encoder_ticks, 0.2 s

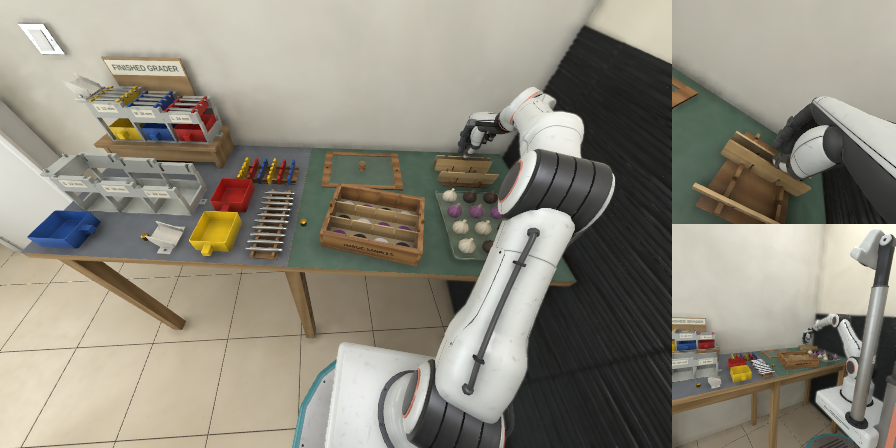R joints 18 42 62 17 42 -50, 868 -179 81, 15 0 -99, 99 7 15, 8, tips 21 52 177, 33 81 178, 9 81 178, -14 57 94, -31 56 85. Torso joints 373. Base. Camera 18 168 614, 63 10 -77, 16 -99 0
2256,2522,2756,2236,2523,1480,8,21,52,177,33,81,178,9,81,178,-14,57,94,-31,56,85,373,0,0,2048

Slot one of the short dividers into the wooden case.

2256,2525,2771,2254,2503,1470,8,21,52,177,33,81,178,9,81,178,-15,57,93,-30,56,85,373,0,0,2048
